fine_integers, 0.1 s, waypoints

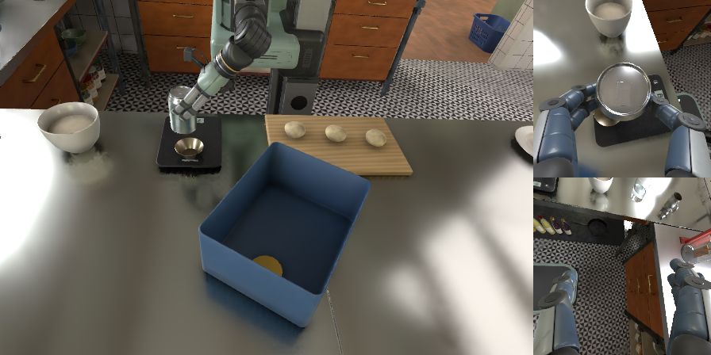R 528 -8 1222, 24 60 -76, 95 1 31, 126, tips 0 -75 146, 12 74 147, -12 74 147. L 204 582 1053, 63 -14 -76, -23 -97 -1, 59, tips 0 39 145, 12 -37 147, -12 -36 146. Camera 108 1278 1523, -13 -68 -72, -99 9 9
52776,-795,122197,-18341,-20510,-9494,12610,0,-7487,14559,1152,7361,14675,-1152,7361,14675,20382,58165,105273,28634,-3373,10487,5863,0,3921,14546,1152,-3697,14660,-1151,-3606,14648

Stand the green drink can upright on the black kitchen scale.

52768,-790,122187,-18338,-20501,-9496,12610,0,-7487,14559,1152,7360,14675,-1151,7360,14675,19629,53465,102324,28045,-4930,10190,4492,0,2783,14424,1152,-2858,14555,-1152,-2680,14539
